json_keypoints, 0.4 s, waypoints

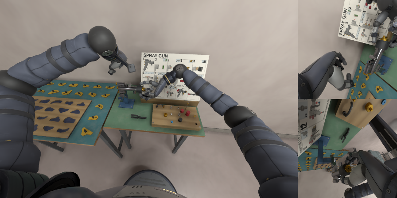R 536 101 1020, -1 100 -2, -58 -2 -81, 44, tips 15 17 124, 24 76 125, 6 76 125, -10 40 63, -22 40 56. L 548 227 1122, 17 50 -85, -94 33 0, 18, tips 17 -24 106, 17 -70 107, 6 -43 75, -10 -40 66, -22 -39 60. Base. Camera 129 10 1395, 67 8 -74, 12 -99 0
{"right": {"points": [537.0, -19.5, 1021.9, 554.4, 101.2, 1045.8, 516.9, 99.8, 993.6], "thumb": [15.0, 16.9, 124.2], "index": [24.1, 76.2, 125.4], "middle": [6.4, 76.1, 125.1], "ring": [-9.7, 40.2, 62.9], "little": [-21.5, 39.7, 56.0]}, "left": {"points": [527.4, 167.3, 1224.4, 530.6, 233.0, 1122.3, 566.0, 220.6, 1122.3], "thumb": [17.3, -24.1, 106.2], "index": [17.1, -69.8, 107.2], "middle": [6.2, -43.4, 74.5], "ring": [-9.8, -40.1, 66.3], "little": [-21.6, -38.8, 59.9]}, "base": [0.0, 0.0, 0.000]}

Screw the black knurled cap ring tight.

{"right": {"points": [536.0, -19.2, 1021.5, 530.6, 101.3, 1051.0, 540.0, 100.2, 987.3], "thumb": [15.2, 16.6, 124.2], "index": [24.1, 76.3, 125.4], "middle": [6.5, 76.0, 125.1], "ring": [-9.7, 40.2, 65.4], "little": [-20.6, 39.0, 58.6]}, "left": {"points": [527.4, 167.3, 1224.3, 530.8, 232.9, 1122.2, 565.9, 220.6, 1122.3], "thumb": [17.2, -23.9, 106.3], "index": [17.1, -69.9, 107.3], "middle": [6.1, -43.4, 74.6], "ring": [-9.9, -40.1, 66.5], "little": [-21.4, -38.8, 60.0]}}
